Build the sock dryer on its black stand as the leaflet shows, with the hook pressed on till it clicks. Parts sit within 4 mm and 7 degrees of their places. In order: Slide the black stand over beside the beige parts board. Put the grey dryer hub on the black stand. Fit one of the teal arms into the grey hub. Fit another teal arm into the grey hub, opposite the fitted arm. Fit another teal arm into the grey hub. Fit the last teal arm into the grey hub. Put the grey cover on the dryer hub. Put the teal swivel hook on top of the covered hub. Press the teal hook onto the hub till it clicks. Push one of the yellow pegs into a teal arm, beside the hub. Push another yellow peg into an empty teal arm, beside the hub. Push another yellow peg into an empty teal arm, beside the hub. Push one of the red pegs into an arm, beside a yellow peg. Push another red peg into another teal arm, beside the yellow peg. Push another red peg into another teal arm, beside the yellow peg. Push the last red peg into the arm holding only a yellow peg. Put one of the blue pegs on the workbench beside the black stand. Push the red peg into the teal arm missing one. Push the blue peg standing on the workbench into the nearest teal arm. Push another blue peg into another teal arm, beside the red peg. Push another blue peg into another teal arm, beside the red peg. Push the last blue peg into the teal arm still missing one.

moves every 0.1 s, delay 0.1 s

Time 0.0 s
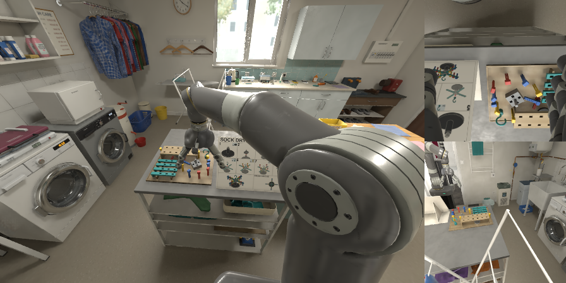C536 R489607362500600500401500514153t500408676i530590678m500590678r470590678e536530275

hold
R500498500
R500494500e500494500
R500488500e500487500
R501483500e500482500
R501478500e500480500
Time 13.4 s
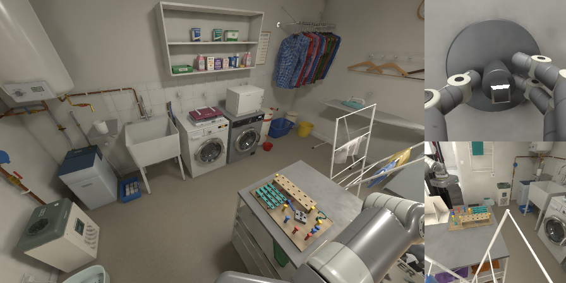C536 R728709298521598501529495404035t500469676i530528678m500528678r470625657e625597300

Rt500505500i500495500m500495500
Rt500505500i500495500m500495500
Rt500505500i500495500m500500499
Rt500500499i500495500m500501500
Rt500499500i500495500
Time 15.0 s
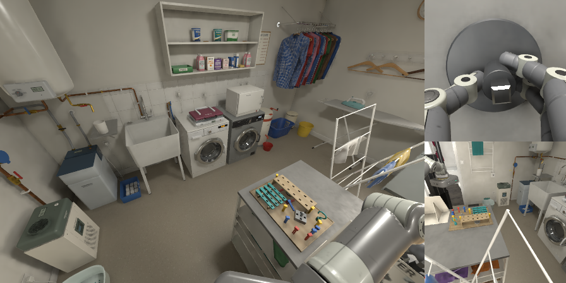C536 R728709298521598501528495404024t500477675i530514677m500524678r470612668e624597300

R491497516501495500500r500498501
R486497527500493500500t500529486i500478490m500473490r500498501
R482497535500491500500i500477489m500471489r500497502
R480497540501491500500t500526488i500476489r500496502
R480498539501491500500
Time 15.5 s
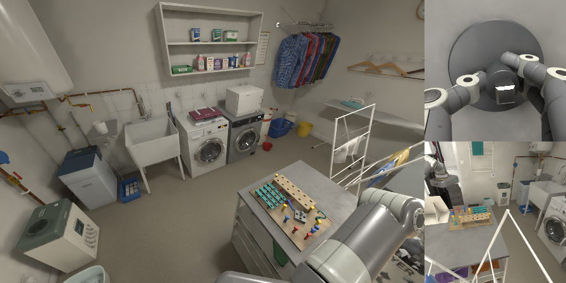C536 R722709307521598502538494408024t500480674i530515678m500527678r470606671e620594305

R481498538502490500500
R481498538502490500500i500475488m500469488r500496502
R481498538501491500500
R480498539501491500500
R480498538501491500500m500468487r500497501
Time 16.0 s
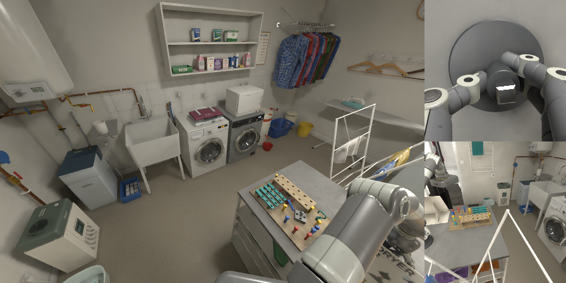C536 R714709324521598506553494415024t500481674i530515678m500527679r470600674e614590310

R481498538501491501500e488498513
R483498539501490501500t500524488r500497501e490501512
R485498542502490500500r500497501
R488498543502491500500
R491498543501491500500
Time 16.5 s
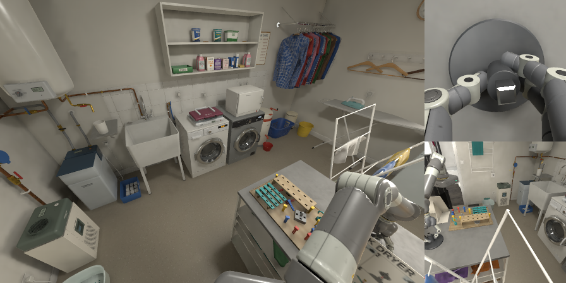C536 R707709341519598509565494425024t500481674i530515678m500528679r470596676e610591316

R493498543501490500500
R492498543501490500500
R489498543502490500500t500525487m500470489
R486498542502490500500
R484498540501490500500
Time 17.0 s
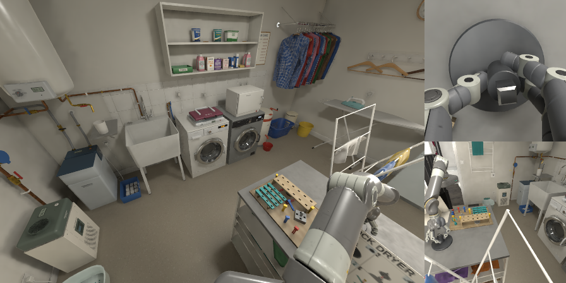C536 R704709359517598512577494436024t500481674i530515678m500528679r470595676e609597320

R482498539501490500500
R480499539502490501500
R480499539502491501500
R481499536502492501500
R483499532502492500500
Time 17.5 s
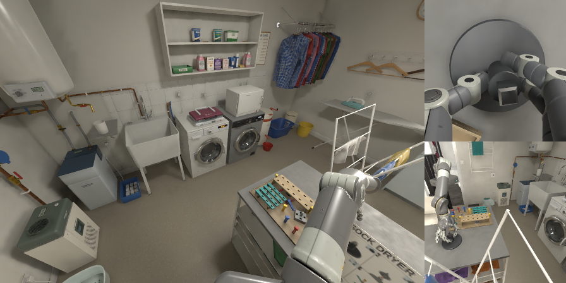C536 R696709375515598514585494448024t500482673i530515678m500529679r470595676e606601324

R487499523501494500500
R490499517501496501500
R493499512
hold
hold
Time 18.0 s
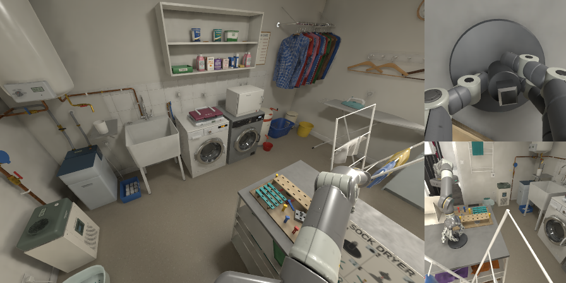C536 R693709382514598515588494454024t500482673i530515678m500529679r470595676e605602325

hold
hold
Rt500519491i500482492m500476492
Rt500506498i500494498m500492498
Rt500499500i500501500m500501500
Rt500498500i500502500m500502500
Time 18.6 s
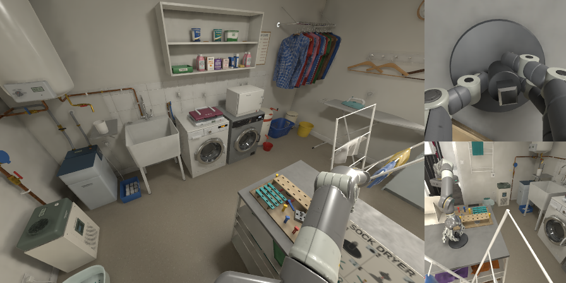C536 R693709382514598516589495454027t500481674i530517678m500532679r470595676e605602325

Rt500496500i500502500m500501500
Rt500495500i500503499m500501499
Rt500486501i500518499m500507499r500514493
Rt500486502i500521499m500508499r500520489
Rt500488502i500514500m500507499r500520488
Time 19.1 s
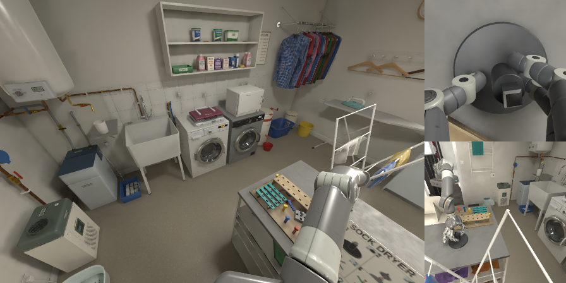C536 R692708383514598516589495454047t500470675i530532678m500540679r470607670e605602325

Rt500493501i500504500m500500499r500515489
Rm500495500r500510492
Rt500498500i500498500m500493500r500507494
hold
Rt500499500
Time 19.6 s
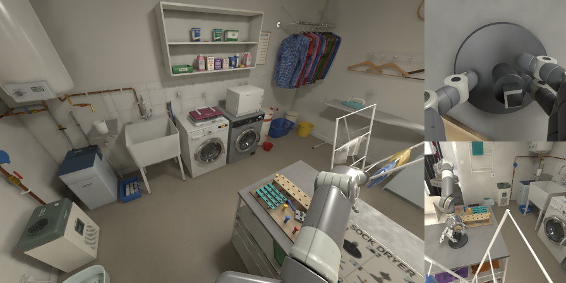C536 R692708383514598516589495454052t500463676i530536678m500538678r470623658e605602325

Rm500497500
R499498500m500497500r500501499
R499489500m500496499
R499478500m500496499
R499470500
R499466501500499500500
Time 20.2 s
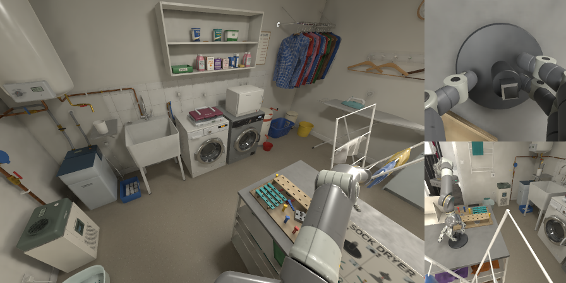C536 R692702383514598516589495454051t500463676i530535678m500537678r470624657e603597325

R498468500500496500500m500496499
R495470499499491500500m500497500
R485475495499484501500m500500501
R473479492498477501500m500502500
R461480489498471501500m500502500
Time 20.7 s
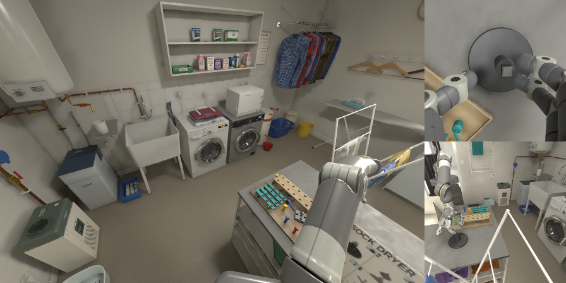C536 R687686382510598518596495472048t500463676i530535678m500534678r470624657e599582321

R454479488497467501500m500501500
R452480486497465501500
R451480486497465501500
R451479487497465501500
R450479487496465501500
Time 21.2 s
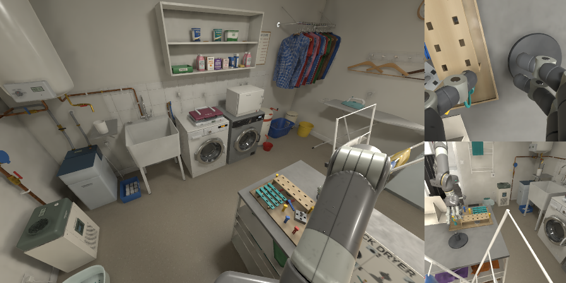C536 R661675375499599517593495536050t500463676i530535678m500535678r470624657e589560310

R450480487496465501500
R450480487497464500500
R451479487497464499500
R450479487497465499500
R450480488497465499500
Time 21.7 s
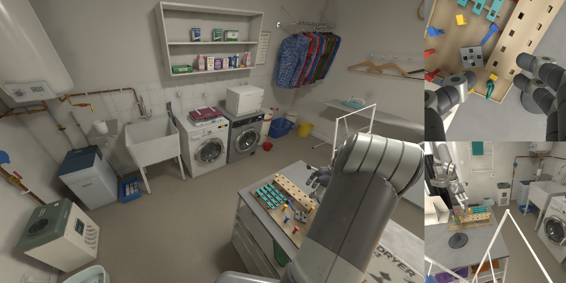C536 R631662366492599508543496590050t500463676i530535678m500535678r470624657e577545298

R451480488497465499500
R450480487498465499500
R450479487498465499500
R450479487498465498500
R450480487499465498500
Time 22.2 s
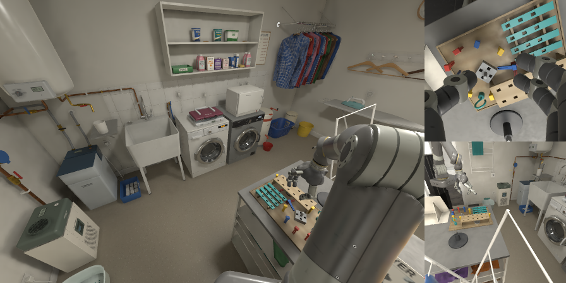C536 R606652360493600501483498599050t500463676i530535678m500535678r470624657e563534284

R450480487499465499500
R450479487500465499500
R450479487500465499500
R450480487500465498500
R452481487500466499500
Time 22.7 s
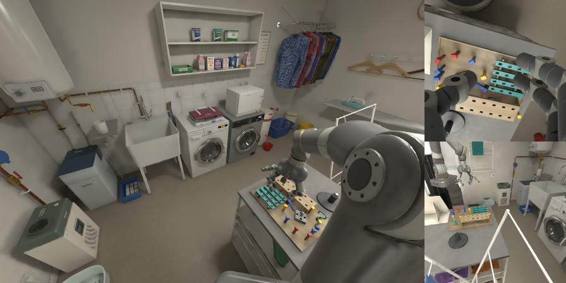C536 R578640352498600499425499566050t500463676i530535678m500535678r470624657e549528267

R456482488500469499500
R465487491501475500500
R475493494501482500500
R485502497500491501500
R493508499499498501500
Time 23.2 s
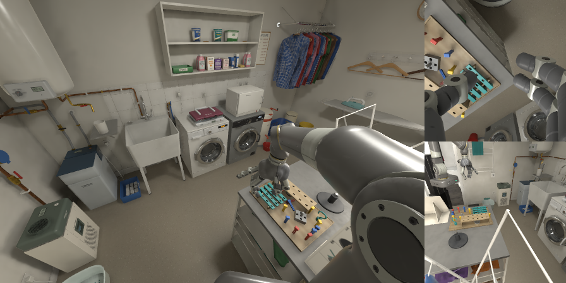C536 R559634347501600501403501524050t500463676i530535678m500535678r470624657e543527257

R498506500
hold
hold
hold
Rt500499500i500501501
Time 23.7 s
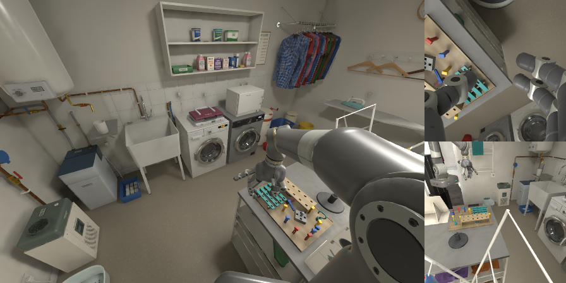C536 R558636347500600500403500523050t500463676i530535678m500535678r470624657e544527258

Rt500491503i500514503m500508502
Rt500474506i500541502m500526505
Rt500457503i500563493m500539502
Rt500454497i500567480m500541498
Rt500468495i500541483m500531495
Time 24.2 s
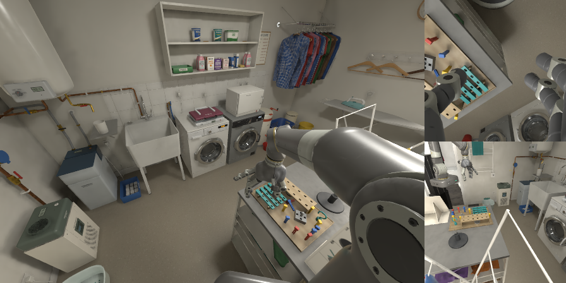C536 R558636347500600500403500523111t500432681i530587678m500567682r470624657e544527257

Ri500521487
Rt500492497i500511491
Rt500496499i500509493
Rm500501500
Ri500503498 B500500506
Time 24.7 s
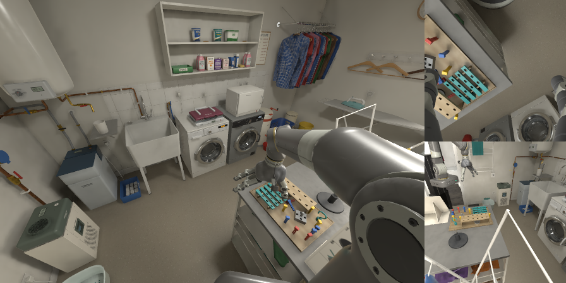C536 R558636347500600500403500523153t500408676i530623658m500590678r470624657e544527257

B500500517
B500500529
R499500500 B500500540
R499500500 B500500549
R499500500 B500500558
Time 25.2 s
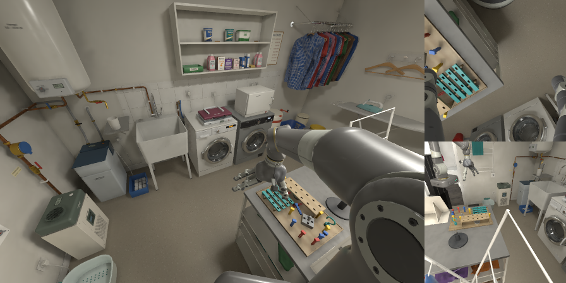C536 R557636347500600500403500523153t500407676i530625657m500591678r470624657e543527257

B500500565
B500500571
B500500574
B500500575
B500500574
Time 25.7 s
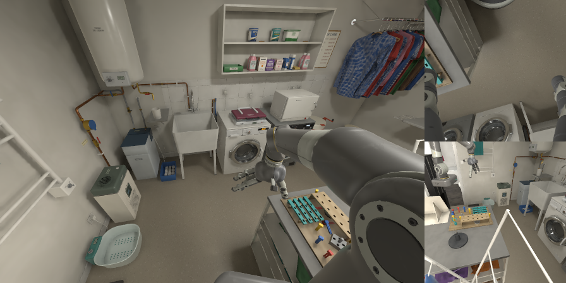C536 R557636347500600500403500523153t500407676i530625657m500591678r470624657e543527257

B500500573
B500500569
B500500563
B500500556
B500500547
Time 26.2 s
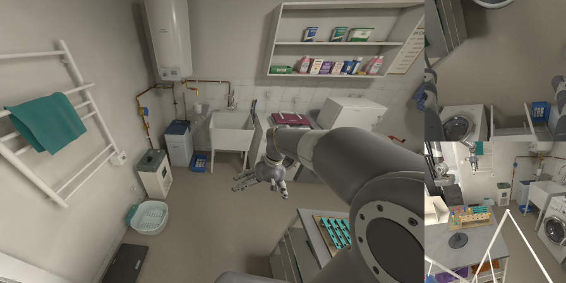C536 R557636347500600500403500523153t500407676i530625657m500591678r470624657e543527258

B500500537
B500500526
R501500500 B500500514
B501500504
B506500499
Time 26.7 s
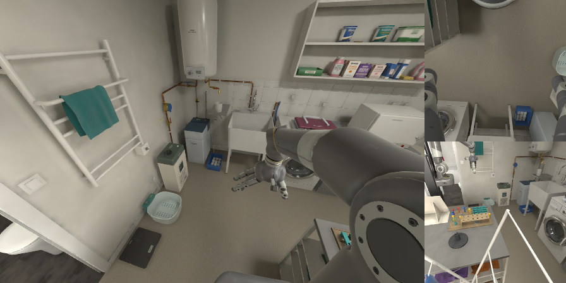C536 R558636347500600500403500523153t500407676i530625657m500591678r470624657e544527258

R501500500 B514500499
B522500499
B530500499
B537500500
B543500500
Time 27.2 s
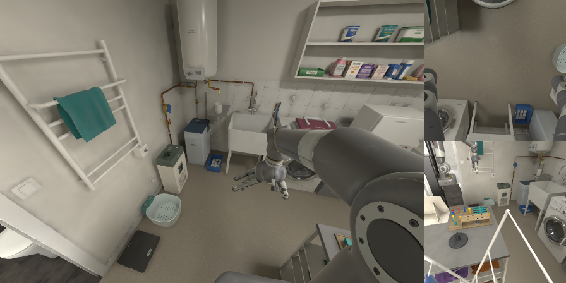C536 R558636347500600500403500523153t500407676i530625657m500591678r470624657e544527260

B548500500
B554500500
B559500500
B563500500
B566500500
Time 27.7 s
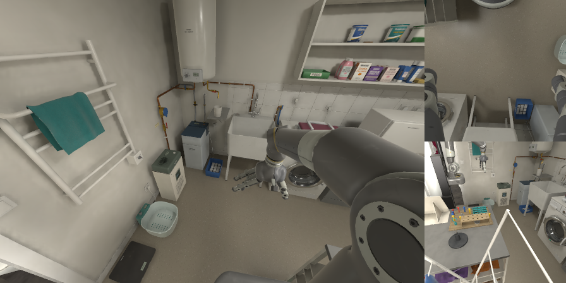C536 R558636347500600500403500523153t500407676i530625657m500591678r470624657e544527261

B568500500
B569500500
B569500500
B569500500
B568500500
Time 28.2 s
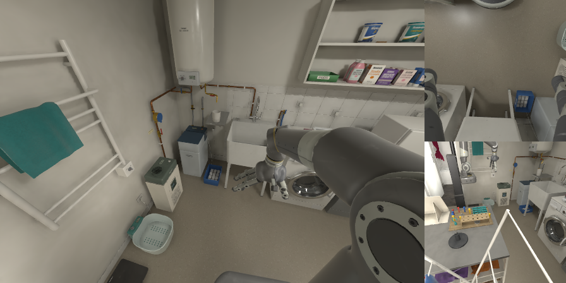C536 R558636347500600500403500523153t500407676i530625657m500591678r470624657e544527261

B565500500
B562500499
B558500499
B553500500
B548500500
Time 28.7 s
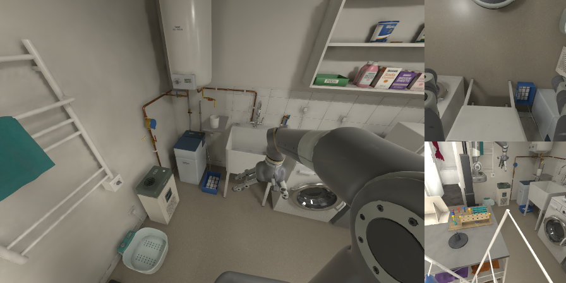C536 R558636347500600500403500523153t500407676i530625657m500591678r470624657e543527257

B542500500
B536500500
B528500500
B521500500
B513500500
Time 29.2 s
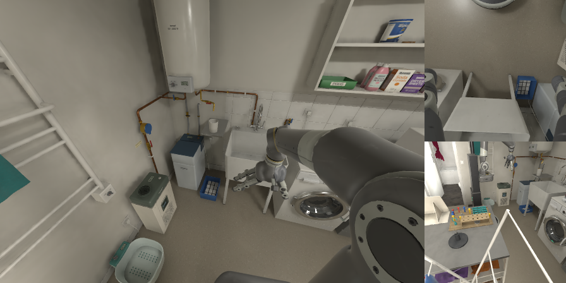C536 R558636347500600499403500523153t500407676i530625657m500591678r470624657e544527258

B506500500
B503500497
B505500492
B509500486
B514500479
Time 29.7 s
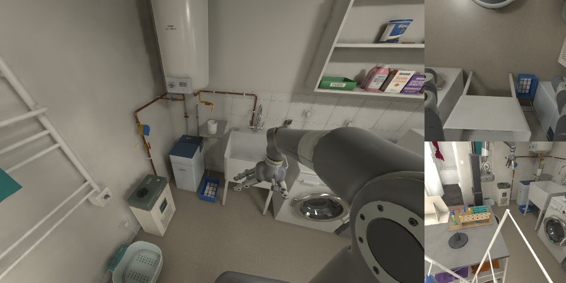C536 R558636347500600500403500523153t500407676i530625657m500591678r470624657e544527258

B518499472
B522499466
R501500500 B527499462
B530499457
B534498451
